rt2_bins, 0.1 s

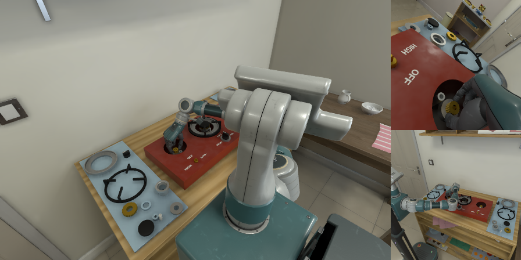R 555 -228 903, 0 2 -100, 6 100 2, 16, tips 17 25 124, 15 67 125, 7 45 70, -10 42 62, -22 40 56. Base. Camera -24 183 1558, 57 -55 -61, -71 -70 -4

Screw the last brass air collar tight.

0 128 128 128 128 128 128 217 123 130 128 133 126 128 128 128 128 128 128 128 128 128 128 128 128 128
